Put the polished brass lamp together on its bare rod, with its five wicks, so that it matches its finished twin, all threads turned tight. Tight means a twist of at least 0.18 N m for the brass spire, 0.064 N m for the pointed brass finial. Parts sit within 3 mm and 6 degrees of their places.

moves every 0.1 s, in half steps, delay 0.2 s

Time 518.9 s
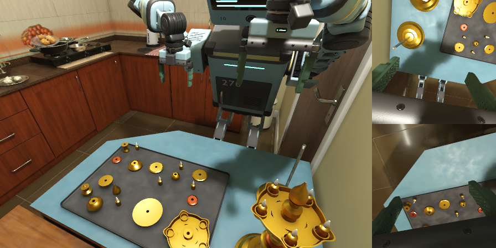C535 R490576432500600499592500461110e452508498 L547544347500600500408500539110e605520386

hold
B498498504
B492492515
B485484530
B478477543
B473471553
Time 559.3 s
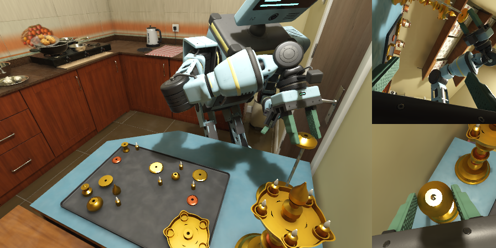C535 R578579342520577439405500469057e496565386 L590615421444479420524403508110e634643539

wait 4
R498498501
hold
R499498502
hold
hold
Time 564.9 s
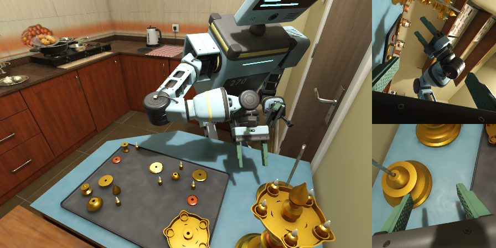C535 R554620360503576435400500497073e476584397 L590615421444479420524403508110e634643539

R412506519500538500500
R414506518501536502500
R414506518501536502500
R414504518501536502500
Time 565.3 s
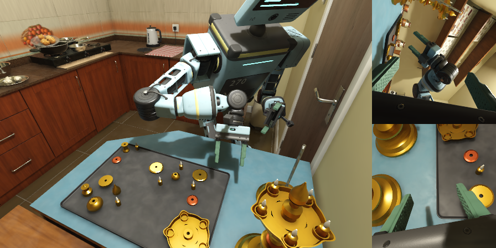C535 R532621364483577438404500528073e465582404 L590615421444479420524403508110e634643539

R414504520500536500500
R412506521500538500500
R414506520500538500500
R415504522501536502500
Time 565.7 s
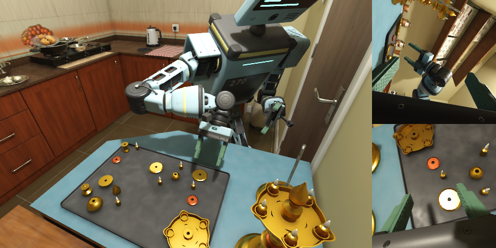C535 R516622368469577444413501550073e458580409 L590615421444479420524403508110e634643539

R415504522501536502500
R417506522500536500500
R417504522500536500500
R415504524502536499500
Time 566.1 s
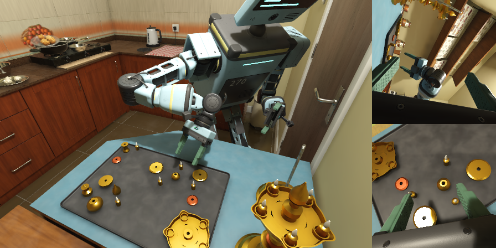C535 R495624373453576456432501574073e448573420 L590615421444479420524403508110e634643539

R415504522502538499500
R417506522500538500500
R419504523500536500500
R417504524500536500500
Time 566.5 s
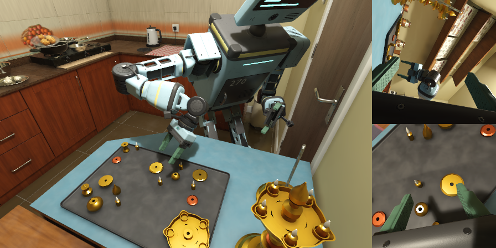C535 R479625377444577469452500588073e443567427 L590615421444479420524403508110e634643539

R417504524500536500500
R417506524500536500500
R419506523500536500500e487480537
R419504523500536500500
